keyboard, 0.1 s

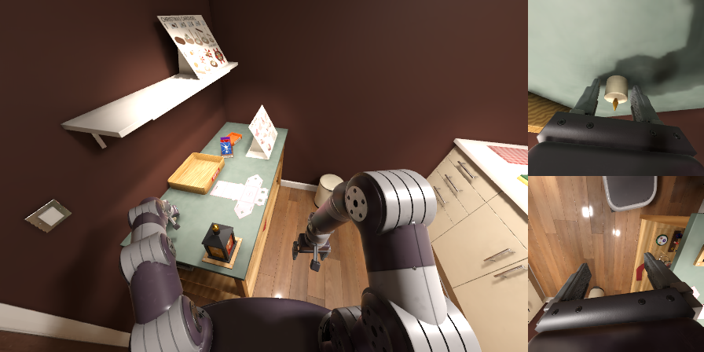R 168 674 282, 0 100 0, -100 0 2, 94. L -515 840 562, -26 89 38, -82 0 -57, 54. Base. Camera 859, 0 68 73, 100 0 0

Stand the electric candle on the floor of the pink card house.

L> q1 x3
